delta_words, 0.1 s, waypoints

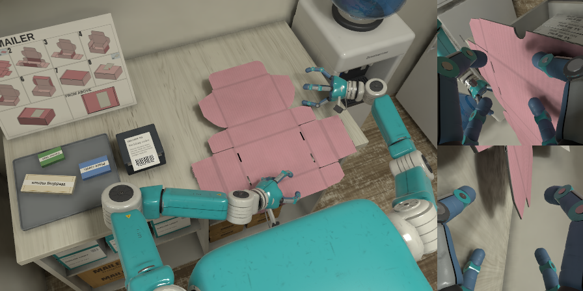R 323 989 847, -97 15 21, 5 -69 72, 92, tips 0 -53 124, 53 0 124, 0 52 124, -53 0 123. L 220 1015 484, 68 52 51, -21 81 -54, 64, tips 0 38 123, 39 0 123, 0 -39 123, -40 0 123. Base. Camera 1901, 2 85 52, 100 -2 0

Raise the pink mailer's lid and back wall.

R left 15 near 3 cw 1 tipright 1 open 1t500500500i500500500m500500500r500500500 L down 4 tipaway 0 open 1t500501500i500500499m500500500r500500500 B500500500
